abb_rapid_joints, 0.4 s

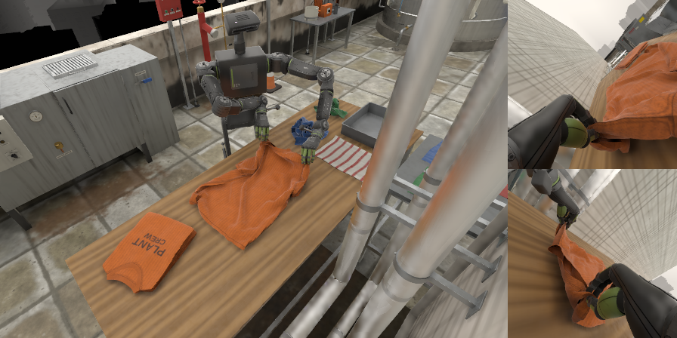R joints 80 -5 -113 114 30 -115 122, 380 48 122, 34 -16 -93, 93 -7 35, 0, tips 15 45 122, 22 60 125, 4 60 125, -13 54 121, -28 56 109. L joints 87 47 -122 77 50 18 31, 629 201 120, 46 -29 -84, -53 67 -52, 0, tips 13 -40 125, 21 -50 125, 5 -51 126, -12 -47 122, -28 -49 109. Torso joints 459. Base. Camera 1653 -275 1113, -71 14 -68, 23 97 -4
T_ROB_R: MoveAbsJ [80.4,-5.0,-113.4,113.6,29.6,-115.4,122.4], vmax, fine, tool0;
T_ROB_R: g_MoveTo 0.0;
T_ROB_R: Set_thumb [14.5,44.7,121.8];
T_ROB_R: Set_index [21.6,59.9,125.2];
T_ROB_R: Set_middle [4.4,59.5,124.8];
T_ROB_R: Set_ring [-12.7,54.0,121.4];
T_ROB_R: Set_little [-27.9,55.9,108.9];
T_ROB_L: MoveAbsJ [86.8,46.6,-122.0,76.9,49.5,18.0,30.8], vmax, fine, tool0;
T_ROB_L: g_MoveTo 0.0;
T_ROB_L: Set_thumb [13.0,-40.1,124.9];
T_ROB_L: Set_index [20.9,-49.6,125.4];
T_ROB_L: Set_middle [5.1,-51.1,125.7];
T_ROB_L: Set_ring [-12.3,-46.9,121.9];
T_ROB_L: Set_little [-27.6,-48.8,109.4];
Set_torso [459.1];
Set_base [0.0,0.0,0.0];

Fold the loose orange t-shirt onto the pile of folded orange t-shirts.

T_ROB_R: MoveAbsJ [72.0,-10.8,-114.2,104.7,26.4,-115.4,123.0], vmax, fine, tool0;
T_ROB_R: Set_thumb [18.2,66.7,110.6];
T_ROB_R: Set_index [20.2,43.3,118.5];
T_ROB_R: Set_middle [4.7,50.9,121.0];
T_ROB_R: Set_little [-27.9,55.8,108.9];
T_ROB_L: MoveAbsJ [85.0,47.5,-127.2,73.1,46.2,24.6,33.3], vmax, fine, tool0;
T_ROB_L: Set_thumb [18.5,-73.7,108.5];
T_ROB_L: Set_index [19.0,-30.8,116.8];
T_ROB_L: Set_middle [4.6,-41.4,120.8];
T_ROB_L: Set_ring [-12.3,-47.2,121.9];
Set_torso [460.1];
Set_base [-0.1,0.2,0.0];
